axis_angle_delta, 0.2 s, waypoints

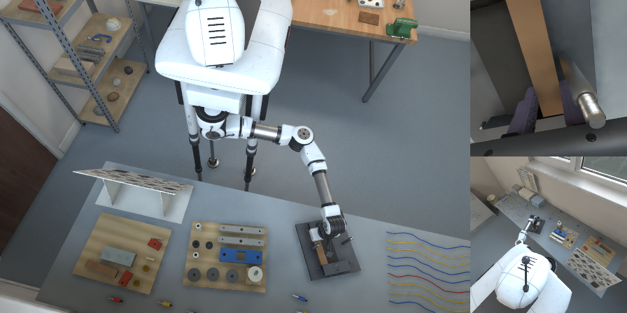R 523 527 45, -1 -1 -100, 40 -92 0, 29. Base. Camera 890 210 1284, -48 -8 -87, -22 97 3

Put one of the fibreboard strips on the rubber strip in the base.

position: 0.0 0.0 -0.4; gripper: 0.0
base: 0.0 0.0 0.0
